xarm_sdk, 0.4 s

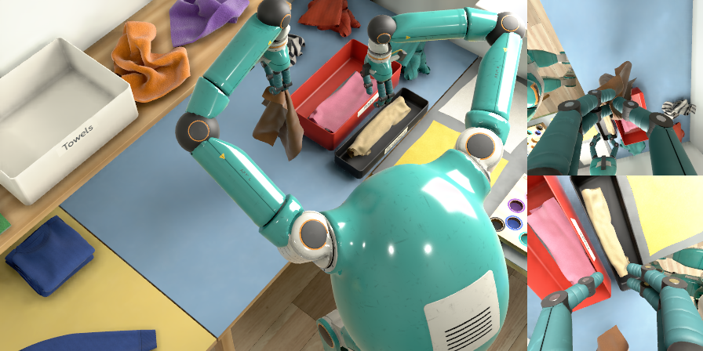R 445 -197 192, -4 0 -100, -100 -2 4, 32, tips 0 -25 145, 12 24 147, -12 24 147. L 462 101 384, 5 -1 -100, 100 3 5, 0, tips 0 6 143, 12 -8 145, -12 -7 145. Base. Camera -539 610 1614, 52 -24 -82, -47 -88 -4
right.set_servo_cartesian([445.2, -196.9, 192.1, 177.5, 0.2, -89.0])
right.set_gripper_position(217)
right.move_thumb(0.0, -25.1, 145.2)
right.move_index(11.5, 24.1, 146.6)
right.move_middle(-11.5, 24.1, 146.7)
left.set_servo_cartesian([462.0, 101.0, 384.0, 176.9, 0.6, 91.4])
left.set_gripper_position(0)
left.move_thumb(0.0, 5.6, 142.9)
left.move_index(11.5, -7.6, 145.3)
left.move_middle(-11.5, -7.4, 144.7)
base.move(0.0, 0.0, 0.0)

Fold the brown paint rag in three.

right.set_servo_cartesian([434.9, -190.9, 193.7, 177.5, 0.2, -90.0])
right.set_gripper_position(215)
right.move_thumb(0.0, -24.8, 145.2)
right.move_index(11.5, 23.5, 146.5)
right.move_middle(-11.5, 23.3, 146.6)
left.set_servo_cartesian([461.5, 94.9, 403.3, 176.5, 0.3, 90.7])
left.set_gripper_position(3)
left.move_thumb(0.0, 1.1, 140.7)
left.move_index(11.5, -3.4, 143.7)
left.move_middle(-11.5, -3.2, 142.8)
